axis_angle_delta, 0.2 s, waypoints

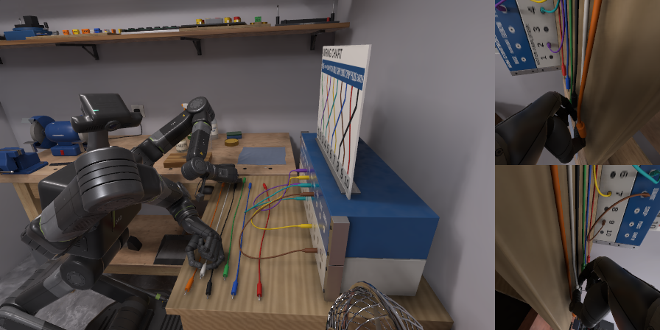R 440 -217 4, 0 -81 -59, 100 0 0, 1, tips 18 35 106, 18 58 108, 7 44 66, -10 43 58, -22 41 51. L 441 274 4, 0 80 -59, -100 0 -1, 2, tips 17 -35 106, 19 -57 108, 6 -46 62, -10 -43 55, -22 -42 50. Base. Camera 612 -694 513, -9 91 -41, 100 8 -4

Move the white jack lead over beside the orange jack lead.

right position: 0.0 0.0 0.1; gripper: 1.2; thumb: 0.0 -0.9 0.1; index: -0.1 0.9 -0.1; middle: -0.1 -0.1 0.7; ring: 0.0 -0.3 0.7; little: 0.1 -0.2 0.8
left position: 0.0 0.1 0.0; rotation: 0.15 0.98 -0.15 0.1; gripper: 0.5; thumb: 0.0 0.2 0.1; index: 0.0 -0.3 0.0; middle: 0.0 0.0 0.0; ring: 0.0 0.0 0.0; little: 0.0 0.0 0.0
base: 0.0 0.0 0.0
